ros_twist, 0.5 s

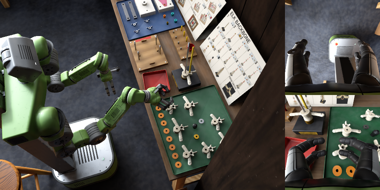R 639 -110 892, 80 4 -60, 5 -100 0, 32, tips 18 -25 130, 18 23 130, -18 24 130, -18 -24 130. L 342 184 715, 0 0 -100, 0 -100 0, 126, tips 18 74 147, 18 -74 147, -18 -74 147, -18 74 147. Base. Camera 401 -746 2196, 7 47 -88, 96 -28 -7

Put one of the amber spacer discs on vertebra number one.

right_twist: {linear: {x: -0.098, y: -0.110, z: -0.022}, angular: {x: 0.00, y: -0.01, z: 0.06}}
right_gripper: {position: 0.033}
right_thumb: {thumb_x: 0.000, thumb_y: 0.000, thumb_z: 0.000}
right_index: {index_x: 0.000, index_y: 0.000, index_z: 0.000}
right_middle: {middle_x: 0.000, middle_y: 0.000, middle_z: 0.000}
right_ring: {ring_x: 0.000, ring_y: 0.000, ring_z: 0.000}
left_twist: {linear: {x: 0.000, y: 0.000, z: 0.000}, angular: {x: 0.00, y: 0.00, z: 0.00}}
left_gripper: {position: 0.126}
left_thumb: {thumb_x: 0.000, thumb_y: 0.000, thumb_z: 0.000}
left_index: {index_x: 0.000, index_y: 0.000, index_z: 0.000}
left_middle: {middle_x: 0.000, middle_y: 0.000, middle_z: 0.000}
left_ring: {ring_x: 0.000, ring_y: 0.000, ring_z: 0.000}
cmd_vel: {linear: {x: 0.000, y: 0.000}, angular: {z: 0.000}}
